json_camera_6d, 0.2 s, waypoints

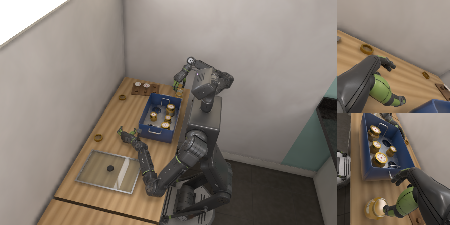R 83 -187 1967, -9 74 67, -76 39 -53, 62, tips 15 8 124, 23 86 126, 6 86 125, -10 40 66, -21 39 59. L -276 110 1736, -2 -42 91, 100 8 6, 76, tips 15 -1 124, 23 -92 126, 6 -93 125, -10 -40 66, -22 -39 60. Base. Camera 1348, 9 -73 -68
{"right": {"position": [0.083, -0.187, 1.967], "rotation": [0.648, 0.551, -0.526, -0.757, 0.386, -0.527], "gripper": 0.062, "thumb": [0.015, 0.008, 0.124], "index": [0.023, 0.086, 0.126], "middle": [0.006, 0.086, 0.125], "ring": [-0.010, 0.040, 0.066], "little": [-0.021, 0.039, 0.059]}, "left": {"position": [-0.276, 0.110, 1.736], "rotation": [0.096, -0.904, -0.416, 0.995, 0.079, 0.058], "gripper": 0.076, "thumb": [0.015, -0.001, 0.124], "index": [0.023, -0.092, 0.126], "middle": [0.006, -0.093, 0.125], "ring": [-0.010, -0.040, 0.066], "little": [-0.022, -0.039, 0.060]}, "base": [0.000, 0.000, 0.000]}

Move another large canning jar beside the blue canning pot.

{"right": {"position": [0.088, -0.184, 2.000], "rotation": [0.557, 0.596, -0.578, -0.826, 0.325, -0.461], "gripper": 0.062, "thumb": [0.015, 0.008, 0.124], "index": [0.023, 0.086, 0.126], "middle": [0.006, 0.086, 0.125], "ring": [-0.010, 0.040, 0.066], "little": [-0.021, 0.039, 0.059]}, "left": {"position": [-0.276, 0.110, 1.735], "rotation": [0.095, -0.904, -0.417, 0.995, 0.078, 0.058], "gripper": 0.076, "thumb": [0.015, -0.001, 0.124], "index": [0.023, -0.092, 0.126], "middle": [0.006, -0.093, 0.125], "ring": [-0.010, -0.040, 0.067], "little": [-0.022, -0.040, 0.059]}, "base": [0.000, 0.000, 0.000]}
